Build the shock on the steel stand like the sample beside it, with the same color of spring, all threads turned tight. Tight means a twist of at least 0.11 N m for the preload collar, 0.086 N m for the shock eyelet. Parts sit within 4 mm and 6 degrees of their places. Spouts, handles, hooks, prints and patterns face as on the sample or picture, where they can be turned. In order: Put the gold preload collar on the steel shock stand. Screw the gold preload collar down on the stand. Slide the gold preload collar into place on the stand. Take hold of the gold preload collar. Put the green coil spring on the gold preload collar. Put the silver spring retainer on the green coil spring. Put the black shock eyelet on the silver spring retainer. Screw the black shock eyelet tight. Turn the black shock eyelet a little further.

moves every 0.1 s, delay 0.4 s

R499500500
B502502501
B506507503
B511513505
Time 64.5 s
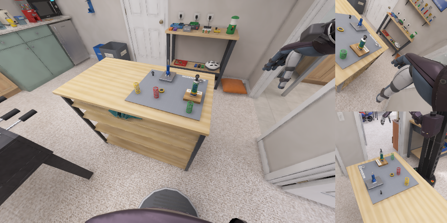C550 R582550324500600500516500599080t513490603i518589604m503590605r489590602l476588586e597504236 E509549

B517520508
B523527511
B528533514
B531537516
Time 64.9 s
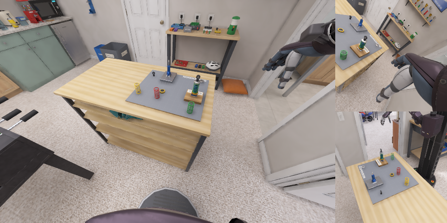C549 R581550324499600500516500599080t513490603i518589604m503590605r489590602l476588586e596504237 E509549

B535542518
B538546519
B541549520
B543552522
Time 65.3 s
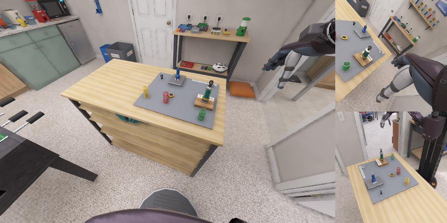C549 R581550324500600500516500599080t513490603i518589604m503590605r489590602l476588586e597504236 E509549

B544553523
B545554523
B544554522
R499499499 B543553522
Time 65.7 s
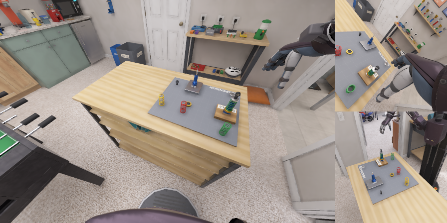C550 R581550324500600500516500599080t513490603i518589604m503590605r489590602l476588586e597504236 E509549

B542550521
B540547520
B537543518
B533539517
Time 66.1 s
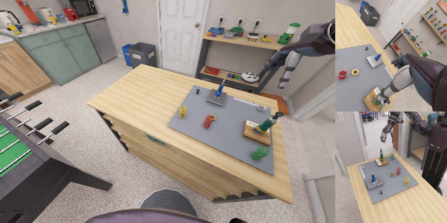C550 R582550324500600500516500599080t513490603i518589604m503590605r489590602l476588586e597504236 E509549

B528534515
B523528512
B519522509
B513516506
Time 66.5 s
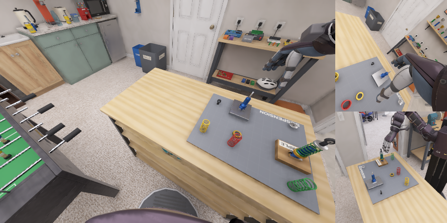C550 R582550324500600500516500599080t513490603i518589604m503590605r489590602l476588586e598504235 E509549

B507509504
hold
hold
hold
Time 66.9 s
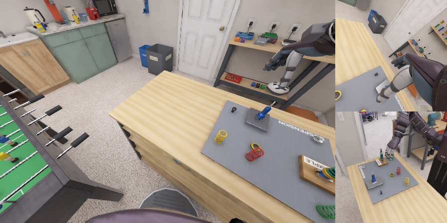C550 R582550323500600500516500599080t513490603i518589604m503590605r489590602l476588586e598504235 E509549

hold
hold
E495499
E475495
